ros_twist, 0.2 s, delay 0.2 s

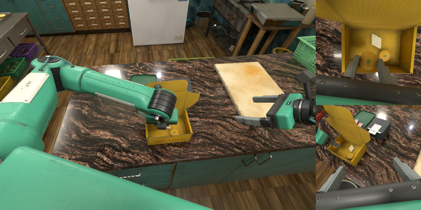R 506 -178 1174, 37 67 -64, 87 -50 -1, 110. L 457 104 1031, 28 7 -96, 26 -97 0, 41. Base. Head 17 51. Camera 128 20 1571, 60 18 -78, 29 -96 0

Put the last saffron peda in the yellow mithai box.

right_twist: {linear: {x: 0.000, y: 0.000, z: 0.000}, angular: {x: 0.00, y: 0.00, z: 0.00}}
right_gripper: {position: 0.110}
left_twist: {linear: {x: 0.000, y: -0.001, z: -0.042}, angular: {x: 0.00, y: 0.00, z: 0.00}}
left_gripper: {position: 0.039}
cmd_vel: {linear: {x: 0.000, y: 0.000}, angular: {z: 0.00}}
head: {pan: 0.00, tilt: 0.00}
